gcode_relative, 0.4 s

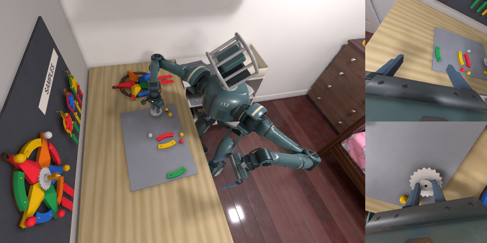R 319 -311 47, -1 1 -100, 16 -99 -1, 29. L 413 294 213, 63 -45 -64, -49 -86 13, 110. Base. Camera 807 395 1077, -43 -40 -81, -73 68 5

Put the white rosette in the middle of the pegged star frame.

T1 G91 G1 X-14.5 Y-67.4 Z30.2 A0.0 B-0.2 C-0.4 S24.9
